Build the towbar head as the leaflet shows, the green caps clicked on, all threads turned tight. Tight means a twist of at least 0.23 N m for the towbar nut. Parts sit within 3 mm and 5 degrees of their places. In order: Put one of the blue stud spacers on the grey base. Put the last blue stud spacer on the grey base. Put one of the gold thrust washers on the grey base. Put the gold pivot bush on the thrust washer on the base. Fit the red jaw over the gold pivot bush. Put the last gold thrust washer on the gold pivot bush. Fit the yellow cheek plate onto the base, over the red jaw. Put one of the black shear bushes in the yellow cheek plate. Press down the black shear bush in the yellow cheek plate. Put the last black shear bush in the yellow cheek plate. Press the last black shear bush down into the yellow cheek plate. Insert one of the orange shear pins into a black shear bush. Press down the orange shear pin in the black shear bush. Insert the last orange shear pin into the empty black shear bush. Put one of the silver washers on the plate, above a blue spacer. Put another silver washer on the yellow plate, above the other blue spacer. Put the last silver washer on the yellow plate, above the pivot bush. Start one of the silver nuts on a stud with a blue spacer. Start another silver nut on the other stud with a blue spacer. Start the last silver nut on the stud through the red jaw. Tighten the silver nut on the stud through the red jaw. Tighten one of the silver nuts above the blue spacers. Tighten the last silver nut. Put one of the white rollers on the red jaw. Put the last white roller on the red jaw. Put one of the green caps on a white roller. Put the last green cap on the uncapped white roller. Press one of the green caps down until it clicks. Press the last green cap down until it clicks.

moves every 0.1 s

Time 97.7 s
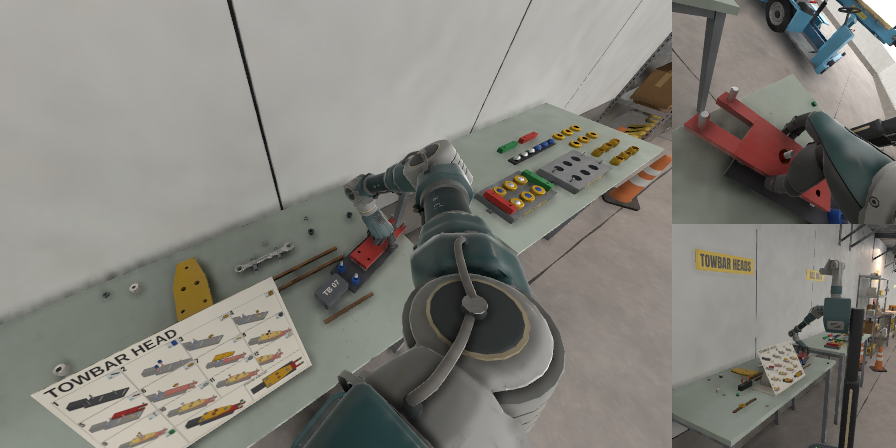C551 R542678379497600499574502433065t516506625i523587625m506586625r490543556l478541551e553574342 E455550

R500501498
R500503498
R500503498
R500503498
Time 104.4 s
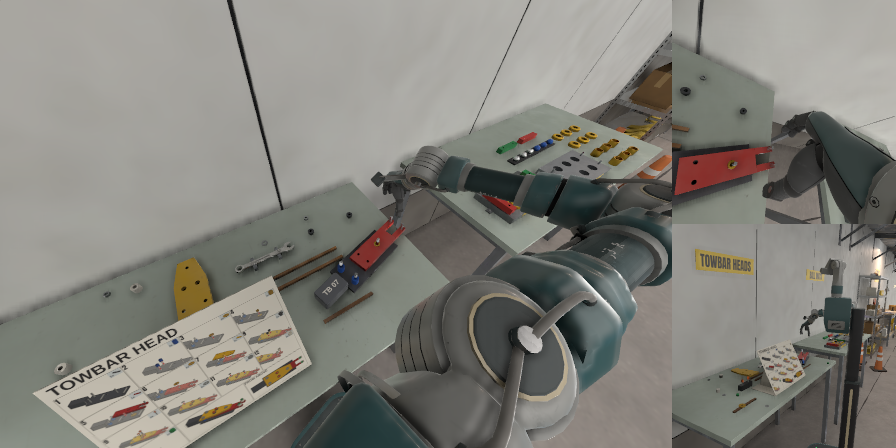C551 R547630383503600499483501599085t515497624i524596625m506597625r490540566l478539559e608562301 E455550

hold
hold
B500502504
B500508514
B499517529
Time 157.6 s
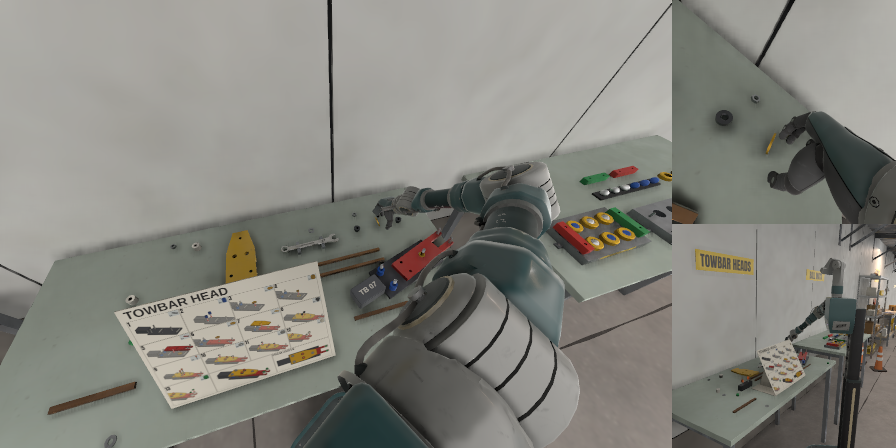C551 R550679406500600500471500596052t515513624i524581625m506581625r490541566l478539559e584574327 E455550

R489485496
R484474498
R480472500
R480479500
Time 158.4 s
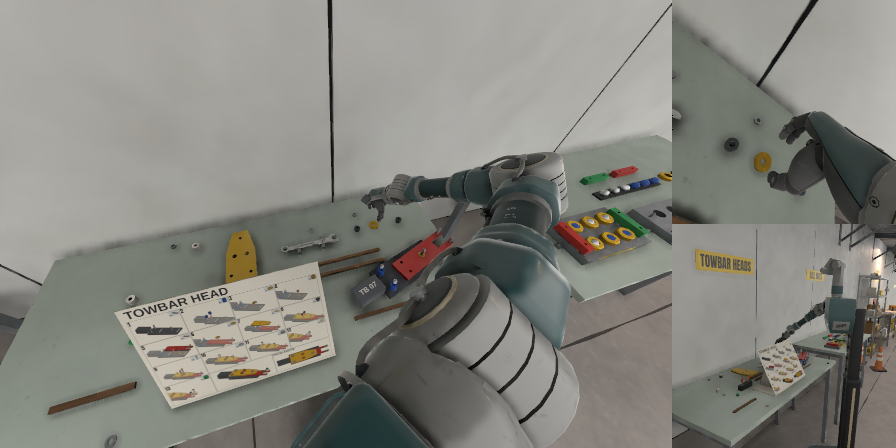C551 R541668406500600500471500596052t515513624i524581625m506581625r490541566l478539559e585569328 E455550

hold
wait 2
R500499498
hold
R500499498
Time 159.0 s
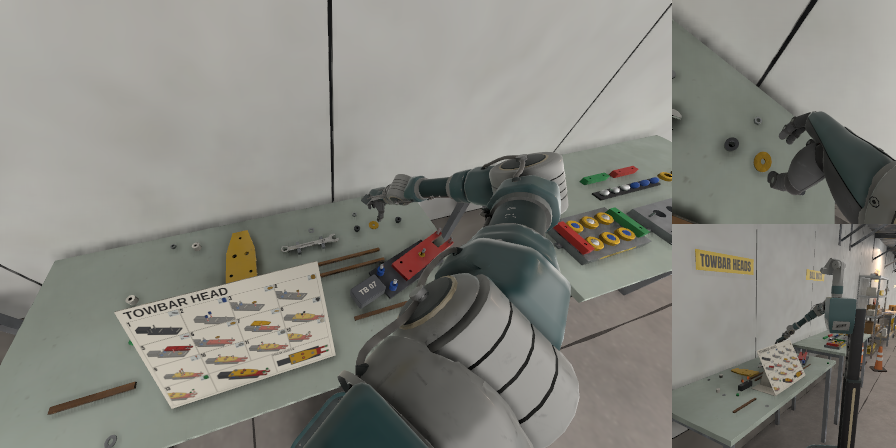C551 R541668406500600500471500596052t515513624i524581625m506581625r490541566l478539559e585569328 E455550

R500500498
hold
R500499498
hold
Rt500497501i499504501m500495499
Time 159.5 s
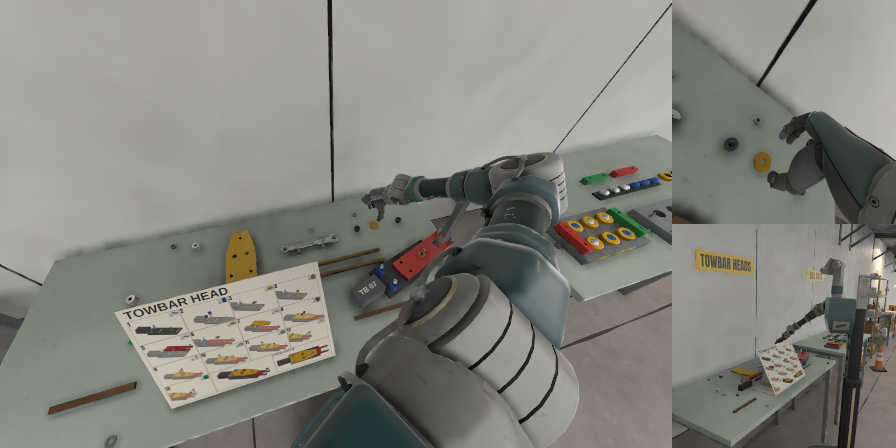C551 R541668407500600500471500596052t515513624i524581625m506581625r490541566l478539559e585570328 E455550

Rt500489501i497512501m499482489
Rt500481500i494519500m499469472
Rt500479498i494519497m500470458
Rt500485498i495512497m501482466
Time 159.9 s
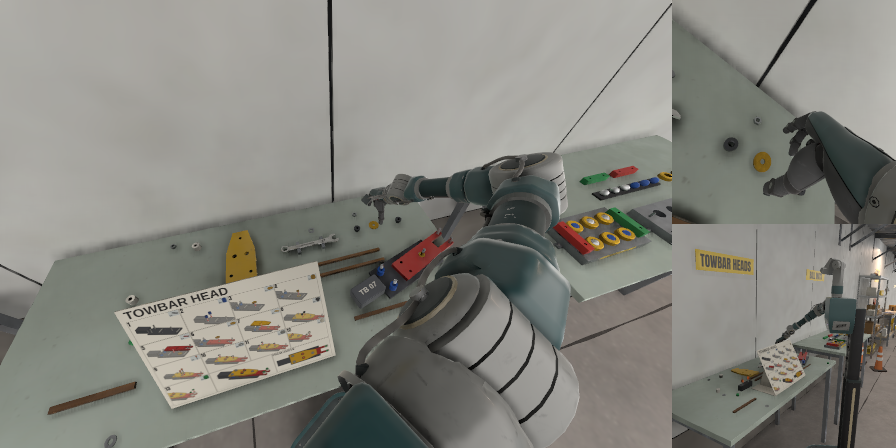C551 R541668407500600500471500596064t515496625i518601626m505550597r490541566l478539559e585570328 E455550

Rt500492498i497505498
Rm500498493
Rm500499494
hold
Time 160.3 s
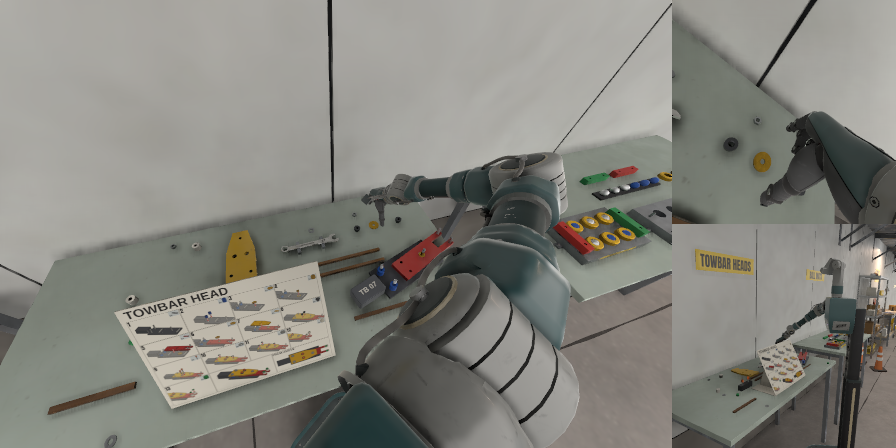C551 R541668407500600500471500596071t515488623i515604624m506543577r490541566l478539559e585570328 E455550

hold
hold
hold
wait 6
R502515499t500510501i500495501
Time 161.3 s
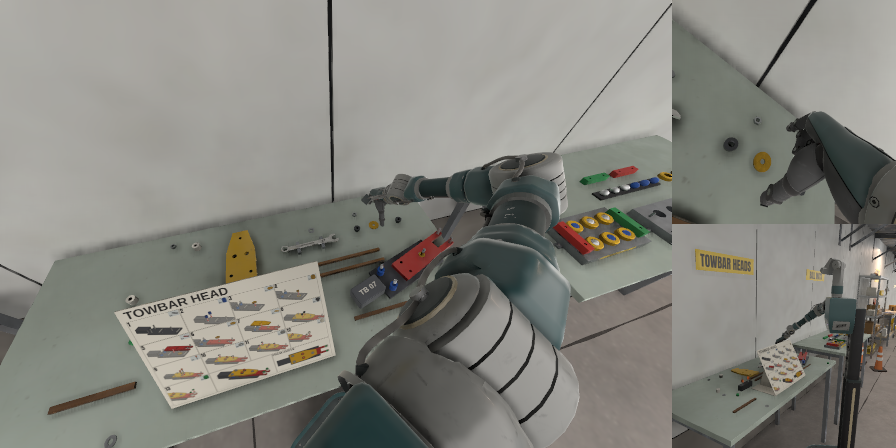C551 R541669407500600500471500596070t515488623i515604624m506543574r490541566l478539559e585570328 E455550

R503530500t500516501i500489501
R502536499t500516499i500488501
R501530499t500513492i500492499
R500518498t501513484i500491491
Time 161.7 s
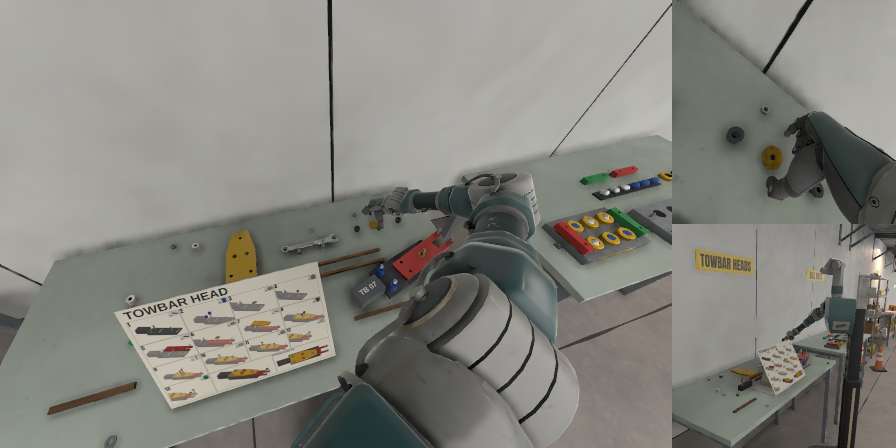C551 R542683407500600499471501596043t516508620i515590625m506543574r490541566l478539559e580580328 E455550

R500506497t501510485i500489485
Rt500504491i501490483
Rt499502498i500499499
Rt500505498i500498503m500500498r500500498l501500499
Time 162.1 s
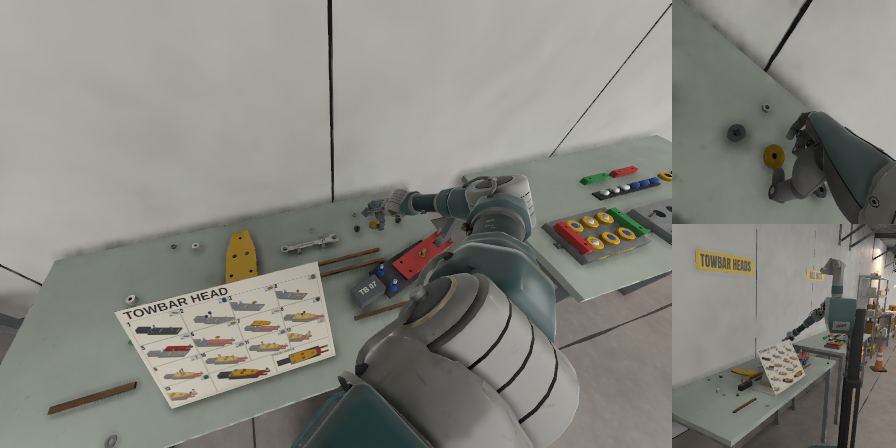C551 R542683408500600500471500596031t516516608i516580613m506543574r490541566l478539559e580581328 E455550

Rt499500500i500499499m500501500r500499500l501500500
Rt500503500i501494494m500500499r500500499l500500499
Rt500505500i501492493m500500497r500500497l500500498
Rt500499499i500501497m500500501r500500501l500500501
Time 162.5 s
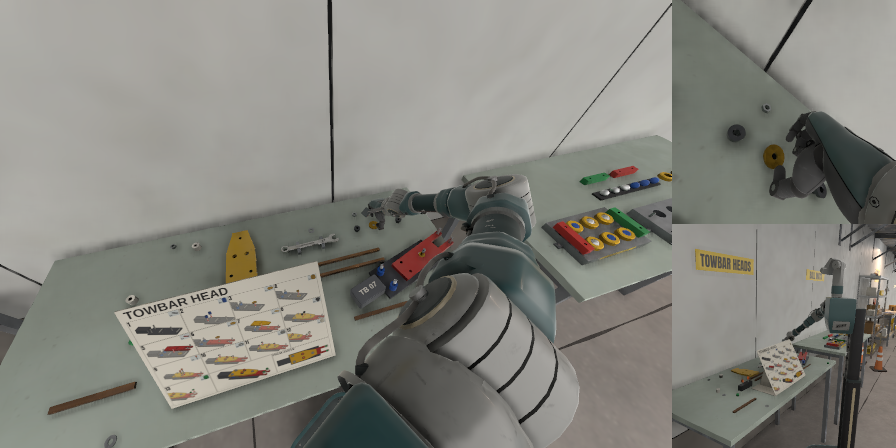C551 R542683408500600500471500596023t516520608i517573608m506543572r490540564l479539558e580581328 E455550

Rr500500501
Rr500500502
R499498497t500498500
hold
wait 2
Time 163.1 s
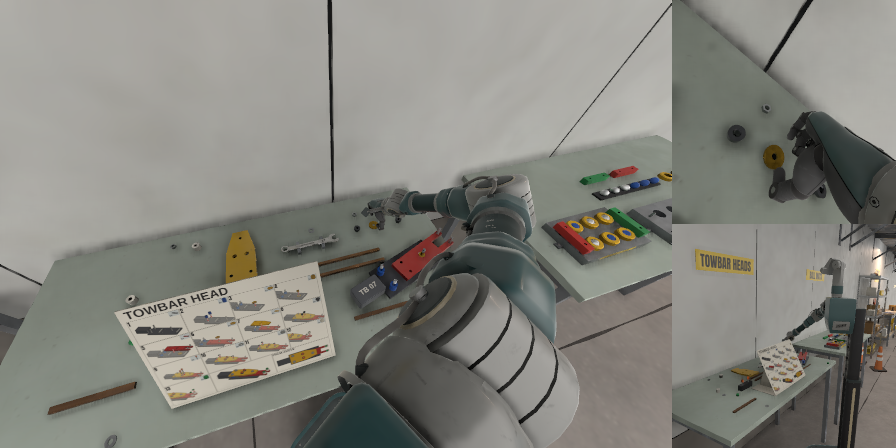C551 R542683408500600500471500596029t516516607i516578607m506544574r490540566l479539560e580581328 E455550

R499506496
R499512496
R499514496
R499510497
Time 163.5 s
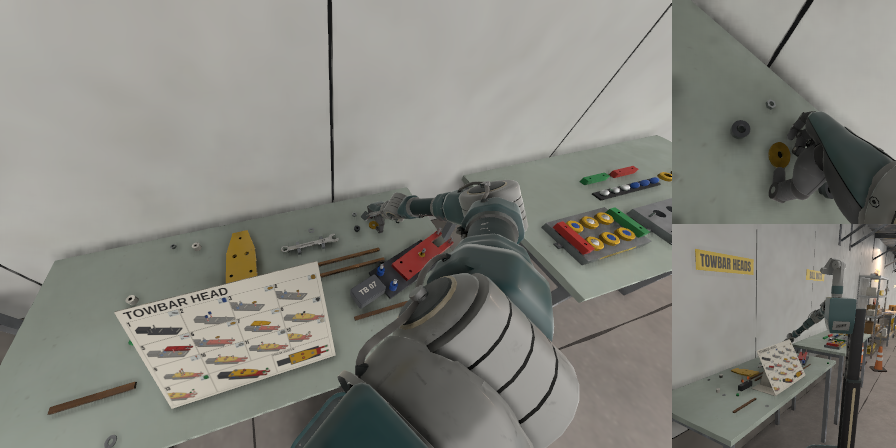C551 R542688407500600500471500596029t516516607i516578607m506544574r490540566l479539560e578584328 E455550

R500507496
R500505497
hold
hold
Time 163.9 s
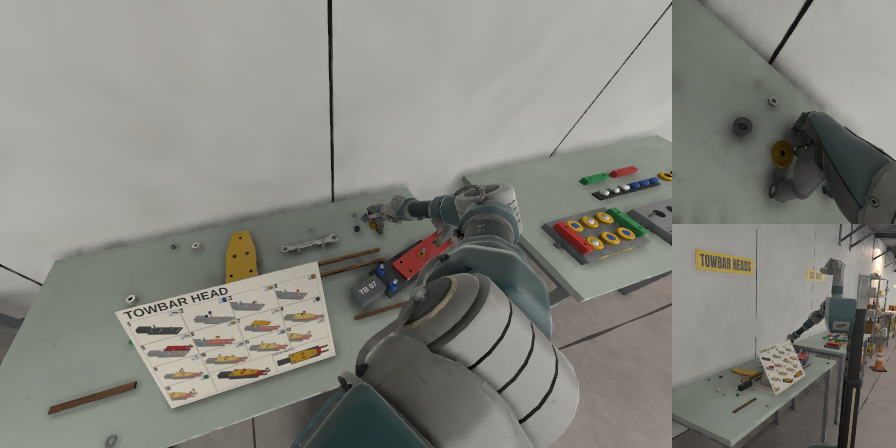C551 R542690408500600500471500596029t516516607i516577607m506544574r490540566l479539560e577586329 E455550

Rt500502500i500498501
Rt501505500i501495501
R499500496
Rt501505500i501495501
Ri500495501
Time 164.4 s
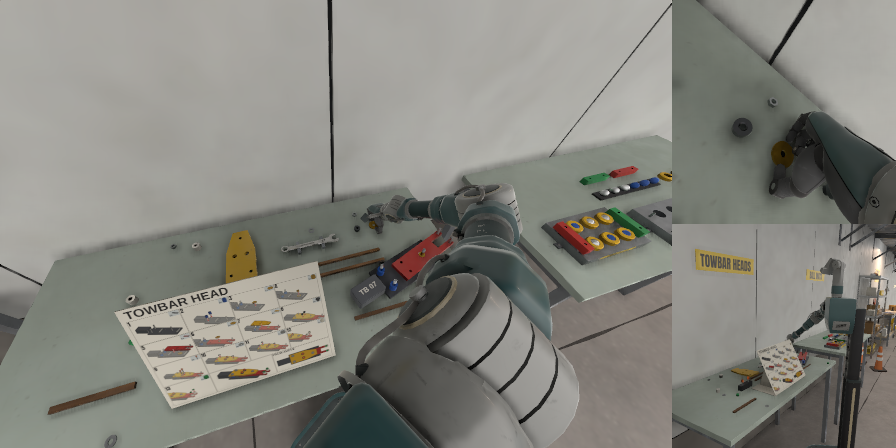C551 R542690408500600500471500596022t517521607i517572607m506544574r490540566l479539560e577586328 E455550

Ri500495500
Ri500495500
Rt499499499i500499499m500500499
Rt500502499i501498499m500500497r500500497l500500498
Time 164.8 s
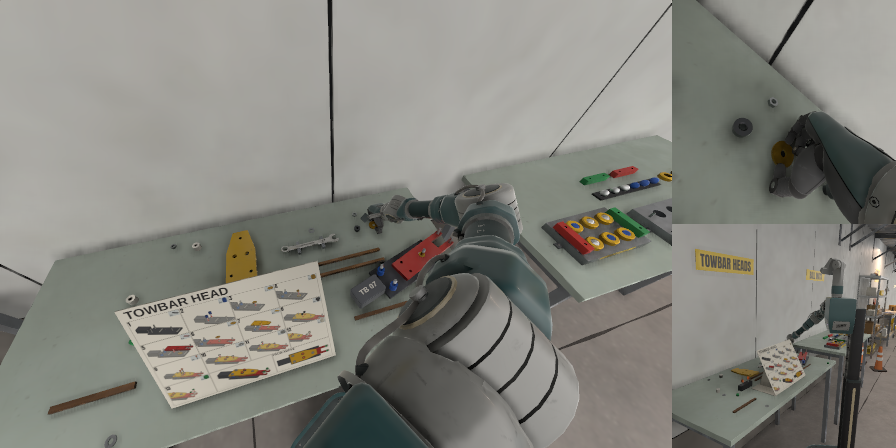C551 R542690408500600500471500596020t517521607i517569607m506544574r490540566l479539560e577586328 E455550

Ri500498499
Rt501504499i501496500m500500497r500500497l501500497
Rt500503499m500500497r500500497
Rm501500497r500500497l501501498
